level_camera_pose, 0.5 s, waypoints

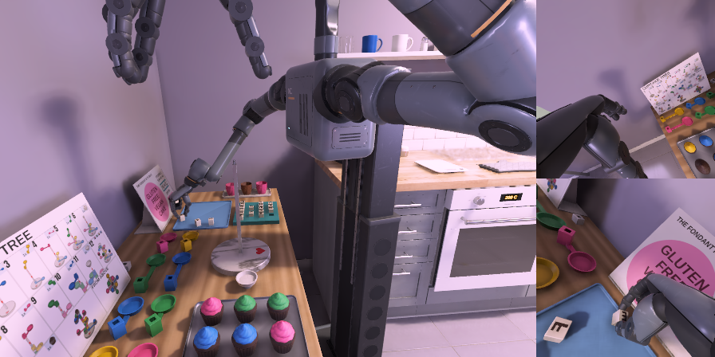R -397 513 1086, -1 100 0, -93 -1 -38, 6, tips 15 29 123, 25 60 125, 6 43 72, -13 40 64. L -64 -22 282, 0 100 0, 97 0 23, 96, tips 17 13 122, 29 -106 123, 6 -107 125, -18 -107 121. Base. Camera 549, -1 31 95, 100 3 0
R401628522499600500407499462006t500500500i500500500m500500500r500500500 L484494320500600500597500523096t500500500i500500500m500500500r500500500 B500500500

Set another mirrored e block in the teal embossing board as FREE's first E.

R406619522499600500406499467000t502511497i499490496m500500495r500501495
